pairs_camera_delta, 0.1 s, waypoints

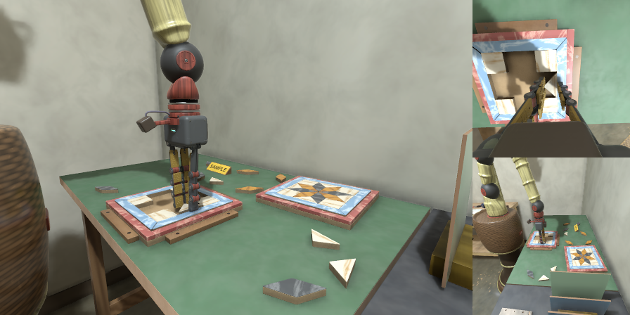R -104 90 534, 0 98 20, 69 15 -71, 27. Camera 1059, 0 -98 -20

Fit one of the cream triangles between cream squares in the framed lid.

position x=+0 y=+1 z=-1 grip=+14
